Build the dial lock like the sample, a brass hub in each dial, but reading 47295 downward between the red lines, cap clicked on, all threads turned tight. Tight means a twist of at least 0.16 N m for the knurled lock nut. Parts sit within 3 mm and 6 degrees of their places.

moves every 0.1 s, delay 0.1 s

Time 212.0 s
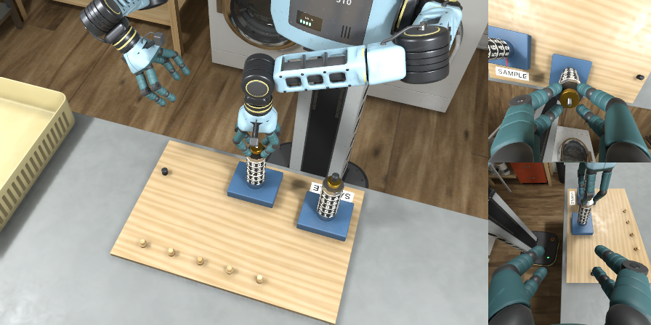C552 R459711468563575481472500404071t519456631i519544631m481544631r481456631e436702547 L508728437500600500400500500020t519518631i519481631m481482631r481518631e583655436

L501499500500435500500
L501499500500435500500e495487510
L502499500500434500500
L502499501500434500500
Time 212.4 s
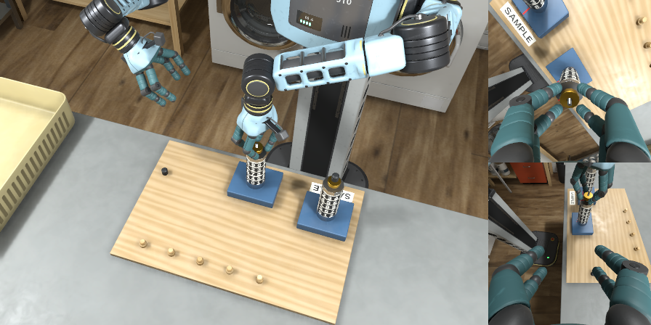C552 R459711468563575481472500404071t519456631i519544631m481544631r481456631e436702547 L508728437500600500429500430020t519518631i519481631m481482631r481518631e582651439

L502499501500434500500
L502499501500435500500
L501499500500435500500
L501499500500435500500
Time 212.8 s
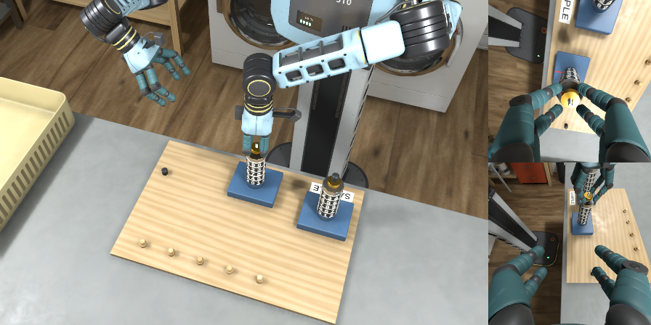C552 R459711468563575481472500404071t519456631i519544631m481544631r481456631e436702547 L508728437500600500500500400020t519518631i519481631m481482631r481518631e581646443

L501500500500435500500
L502499501500435500500
L502499501500438500500
L502499501500456500500
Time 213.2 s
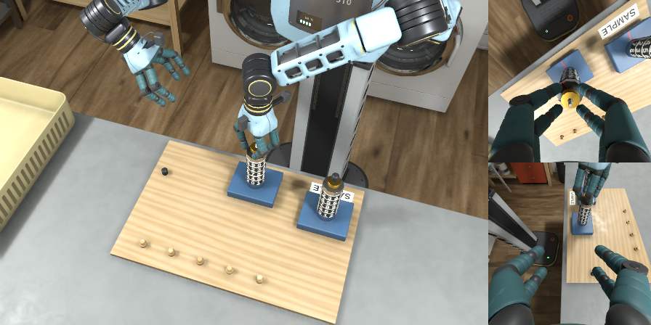C552 R459711468563575481472500404071t519456631i519544631m481544631r481456631e436702547 L508728437500600500571500429020t519518631i519481631m481482631r481518631e578642447

L501500500500477500500
hold
hold
L502499501
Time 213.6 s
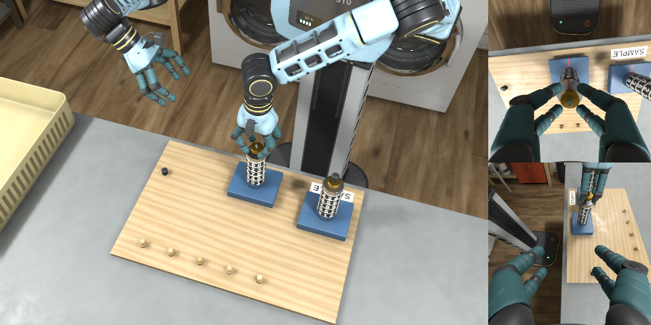C552 R459711468563575481472500404071t519456631i519544631m481544631r481456631e436702547 L508728437500600500592500461020t519518631i519481631m481482631r481518631e577640450

Lt500495500i500505500m500505500r500495500
hold
Lt500494500i500505500m500505500
L501500500500501500500t500494500i500505500m500505500r500495500
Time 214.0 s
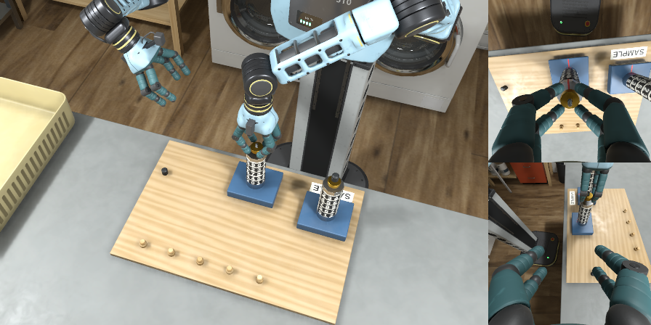C552 R459711468563575481472500404071t519456631i519544631m481544631r481456631e436702547 L508728437500600500592500461013t519514631i519485631m481485631r481515631e577640450

L501500500500505500500t500494500i500505500m500505500r500495500
L502500500500523500500t500494500i500505500m500505500
L502499501500543500500t500494500i500505500m500500499r500498500e503507491
L502499501500558500500i500505500r500501500
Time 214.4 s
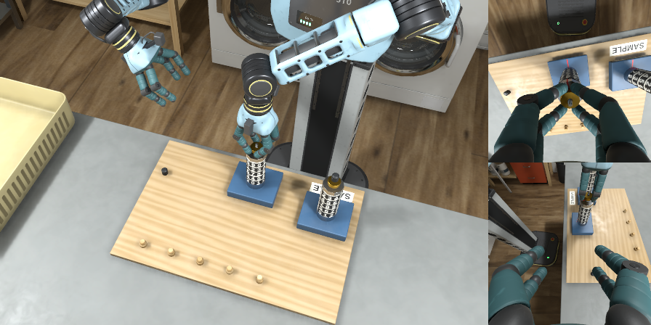C552 R459711468563575481472500404071t519456631i519544631m481544631r481456631e436702547 L508728437500600500586500448002t519508632i519490631m481489632r481511631e577641449

L501500501500564500500t500497499i500503499m500504499r500496499
L501500500500566501500t500495497i500508496m500511497r500490496
L501500500500566501500t499492495i500513493m500515494r500484493
L501500500500566500500t499492495i500514493m500515493r500483492
